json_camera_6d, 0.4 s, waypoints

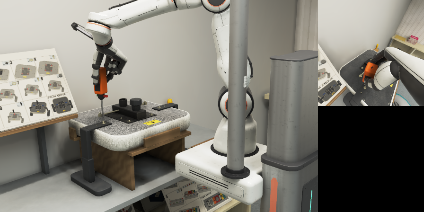R -240 -112 1529, -30 84 44, 47 -27 84, 35, tips 21 37 177, 34 94 178, 9 94 177, -14 61 79, -31 59 72. Base. Camera 748, -3 -96 -27
{"arm": {"position": [-0.240, -0.112, 1.529], "rotation": [-0.827, -0.463, 0.318, 0.473, -0.269, 0.839], "gripper": 0.035, "thumb": [0.021, 0.037, 0.177], "index": [0.034, 0.094, 0.178], "middle": [0.009, 0.094, 0.177], "ring": [-0.014, 0.061, 0.079], "little": [-0.031, 0.059, 0.072]}, "base": [0.000, 0.000, 0.000]}

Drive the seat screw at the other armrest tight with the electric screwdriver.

{"arm": {"position": [-0.238, -0.108, 1.526], "rotation": [-0.827, -0.463, 0.318, 0.473, -0.269, 0.839], "gripper": 0.020, "thumb": [0.025, 0.077, 0.163], "index": [0.032, 0.074, 0.172], "middle": [0.007, 0.075, 0.169], "ring": [-0.015, 0.060, 0.079], "little": [-0.031, 0.059, 0.072]}, "base": [0.000, 0.000, 0.000]}
